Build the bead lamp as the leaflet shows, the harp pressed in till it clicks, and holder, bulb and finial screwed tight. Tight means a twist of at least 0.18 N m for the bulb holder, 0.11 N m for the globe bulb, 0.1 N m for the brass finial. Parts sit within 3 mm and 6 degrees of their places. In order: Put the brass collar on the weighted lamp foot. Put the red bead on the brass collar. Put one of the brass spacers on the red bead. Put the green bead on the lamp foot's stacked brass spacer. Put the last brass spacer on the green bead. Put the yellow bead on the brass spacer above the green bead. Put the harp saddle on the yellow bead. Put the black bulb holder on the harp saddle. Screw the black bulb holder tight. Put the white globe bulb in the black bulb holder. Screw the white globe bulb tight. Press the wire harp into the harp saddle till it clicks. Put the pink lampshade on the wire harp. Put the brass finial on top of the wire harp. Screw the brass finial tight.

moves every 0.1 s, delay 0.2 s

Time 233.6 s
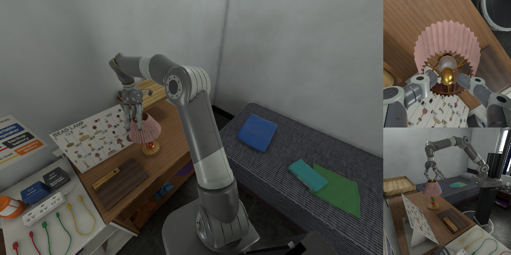C547 R425637404500600500505500400031t500472676i530624657m500526678r470625657e497553338

Rt500504500m500496500
Rt500504500m500496500
Rt500504500m500496500
Rt500504500m500501500
Rt500501500m500497499
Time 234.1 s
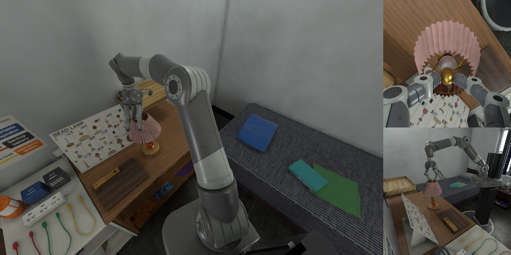C547 R425637404500600500505500400019t500478676i530624657m500521678r470625657e497553338

Rt500510496i500497503m500482493r500497502
Rt500519492i500495505m500468485r500494505
R500500500500506500500t500523489i500493506m500463481r500493506
R500499500500526500500i500492506r500492506
R500499500500543500500t500523489i500492506m500464481r500492506
R500499500500550500500i500492506r500492506e496498496
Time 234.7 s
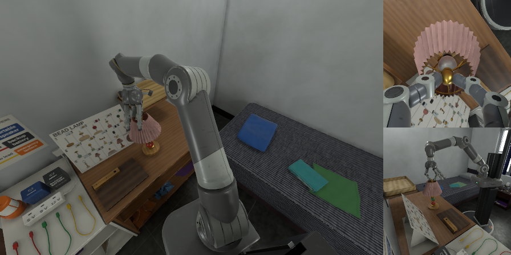C547 R425637404500600500501500400015t500480675i530620661m500519677r470620661e496553338

R500499500500551500500i500492505r500492505
R500500501500550500500i500492505r500492505
R500500501500550500500i500492505r500492505
R500500500500551500500i500492505r500492505
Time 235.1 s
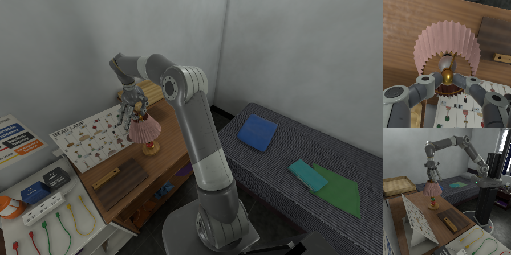C547 R425637404500600500435500424015t500480675i530610668m500519677r470610669e494552336

R500500500500551500500i500492504
R500500501500550500500
R501500501500550500500i500496502r500499500
R501500501500550500500i500496501
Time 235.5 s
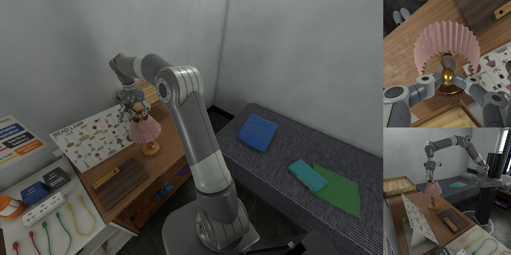C547 R425637404500600500400500492015t500480675i530600674m500519677r470600674e491551333

R501500501500550500500
R501500501500551500500i500498501r500497501
R501500501500551500500
R501500500500550500500
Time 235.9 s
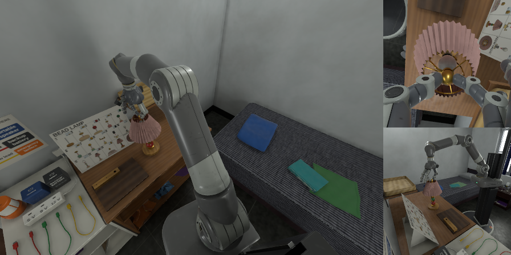C547 R425637404500600500423500563015t500480675i530594676m500519677r470599675e488550330

R501501500500550500500r500498501
R501501500500551500500
R501500501500551500500
R501501501500550500500
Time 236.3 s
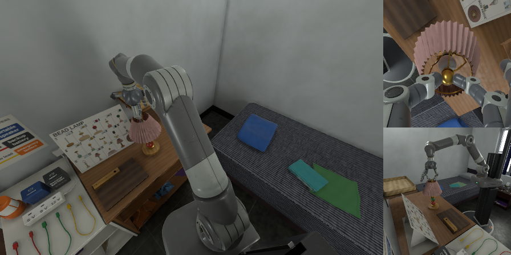C547 R425637404500600500489500599015t500480675i530594676m500519677r470596676e485550327

R501501500500550500500e494500497
R501501500499551500500
R502501500499551500500
R501501500500550500500
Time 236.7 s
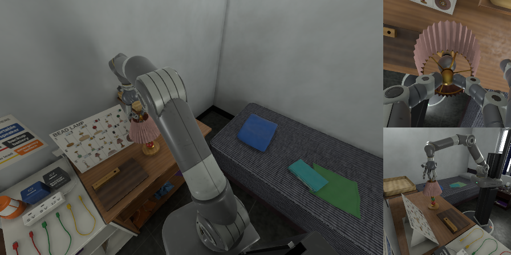C547 R425637404500600500562500578015t500480675i530594677m500518677r470595676e481550325

R501501500500550499500
R501501500500551499500
R501501500500551500500
R501501499500550500500
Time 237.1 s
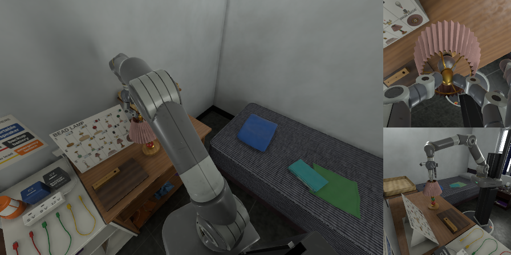C547 R425637404500600500599500512015t500480675i530594677m500518677r470595676e477551322

R501501499500542500500
R500501499500531500500
R501501499500521500500
R500501500500514500500
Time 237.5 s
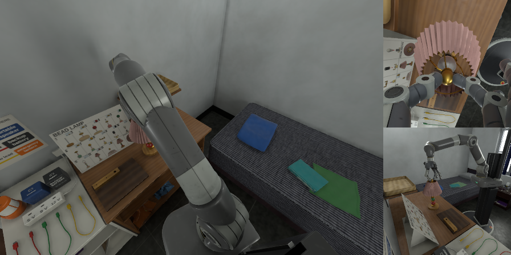C547 R425638404500600500582500443015t500480675i530594677m500518677r470595676e473552319

R500501500500507500500
hold
hold
R500501499500507499500
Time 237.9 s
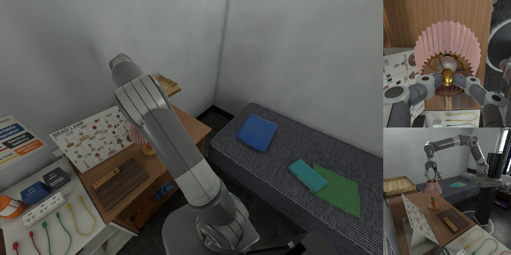C547 R425638404500600500567501425014t500480675i530594677m500518677r470595676e472552318

R500501499500513500500
R500501499500510500500
hold
hold
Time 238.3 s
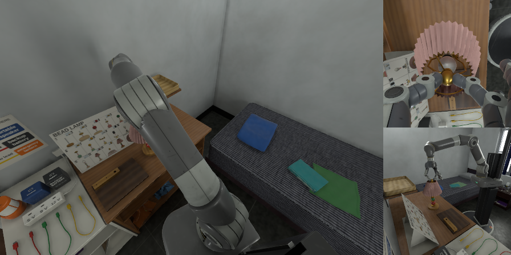C547 R425638404500600500560500420014t500480675i530594677m500518677r470595676e471552318

R499501499499507500500
R499502499499513500500
R499502499500510500500
hold
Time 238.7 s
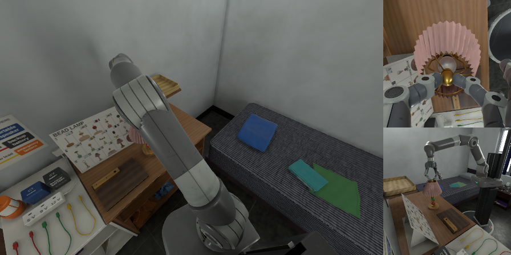C547 R425638404500600500554500416014t500481675i530594677m500518677r470595676e470553318

hold
R498502499500507500500
R498502499500513500500
R498502499499509500500
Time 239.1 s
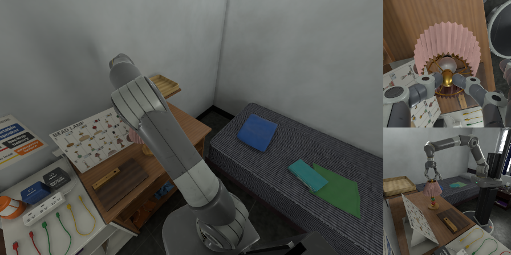C547 R425638404500600500546500411014t500481674i530594677m500518677r470595676e470553317

R498502499
hold
hold
Rt500517493m500473488
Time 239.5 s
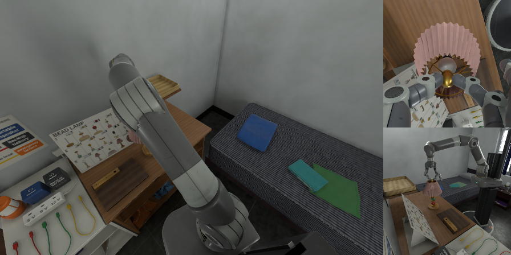C547 R425638404500600500535500406013t500481674i530594677m500518677r470595676e469553317

Rt500506498m500490497
Rt500499500m500501500
Rt500498500m500502500
Rt500497500m500503500
Rt500496500m500503500
Rt500494500i500515492m500504500r500514492
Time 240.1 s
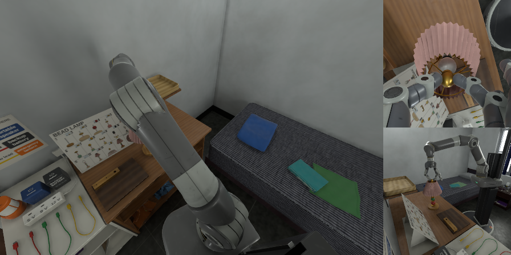C547 R425638404500600500535500406018t500479675i530594677m500520677r470595676e469553317

Rt500494501i500520489m500504501r500517491
Rt500496501i500523485r500520488
Ri500515489r500516489
R500499500500497500500i500510492m500501500r500512491
